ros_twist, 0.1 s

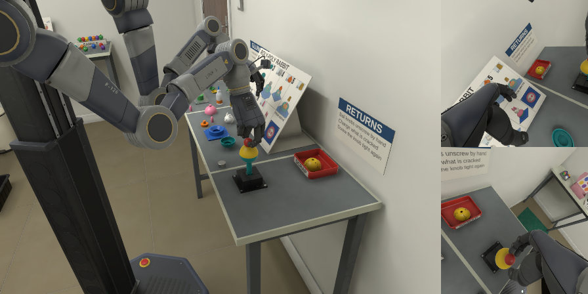R 418 138 167, -21 22 -95, 65 -69 -31, 27, tips 8 26 124, 25 66 126, 7 68 126, -10 41 57, -22 41 52. L 376 376 209, 0 0 -100, -100 -4 0, 74, tips 15 -2 124, 24 -91 125, 7 -91 125, -10 -40 66, -21 -39 59. Base. Camera 525 -624 613, -21 82 -53, 98 20 -7

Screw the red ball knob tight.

right_twist: {linear: {x: -0.018, y: -0.015, z: 0.127}, angular: {x: 0.00, y: 0.00, z: 0.00}}
right_gripper: {position: 0.061}
right_thumb: {thumb_x: 0.011, thumb_y: -0.066, thumb_z: 0.000}
right_index: {index_x: -0.004, index_y: 0.066, index_z: -0.001}
right_middle: {middle_x: 0.000, middle_y: 0.066, middle_z: -0.005}
right_ring: {ring_x: 0.000, ring_y: -0.005, ring_z: 0.020}
right_little: {little_x: 0.000, little_y: 0.000, little_z: 0.000}
left_twist: {linear: {x: 0.000, y: 0.000, z: 0.000}, angular: {x: 0.00, y: 0.00, z: 0.00}}
left_gripper: {position: 0.074}
left_thumb: {thumb_x: 0.000, thumb_y: 0.000, thumb_z: 0.000}
left_index: {index_x: 0.000, index_y: 0.000, index_z: 0.000}
left_middle: {middle_x: 0.000, middle_y: 0.000, middle_z: 0.000}
left_ring: {ring_x: 0.000, ring_y: 0.000, ring_z: 0.000}
left_little: {little_x: 0.000, little_y: 0.000, little_z: 0.000}
cmd_vel: {linear: {x: 0.000, y: 0.000}, angular: {z: 0.00}}
